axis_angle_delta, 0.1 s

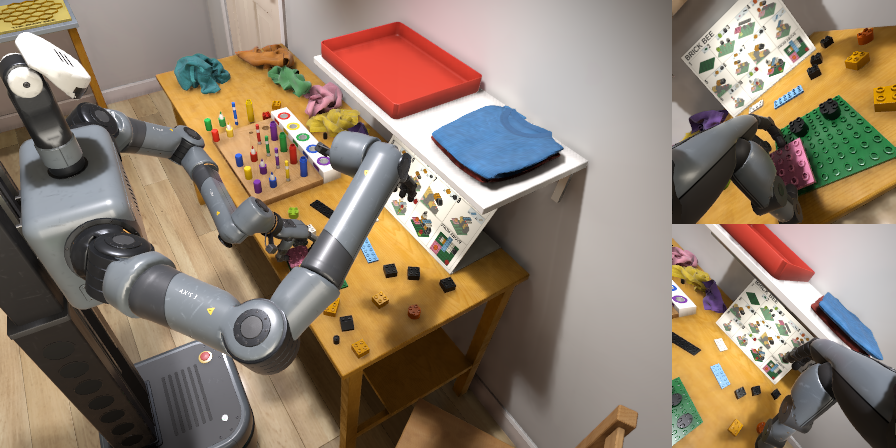R 603 -197 338, -1 1 -100, 96 30 0, 96, tips 17 -13 122, 29 106 123, 6 107 125, -18 107 121. L 473 -12 33, 0 0 -100, -99 -11 0, 35, tips 16 -11 111, 27 -81 112, 6 -45 66, -13 -42 58. Base. Camera 194 -824 1045, 30 62 -72, 90 -43 1

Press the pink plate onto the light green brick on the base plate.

right position: -0.1 0.0 0.1; thumb: 0.0 0.0 0.0
left position: 0.0 0.1 -0.1; rotation: 0.92 0.11 0.37 0.2; gripper: 2.0; thumb: 0.1 -0.3 0.0; index: 0.0 0.2 0.0; middle: 0.0 0.0 0.0; ring: 0.0 0.1 0.0
base: 0.0 0.0 0.0
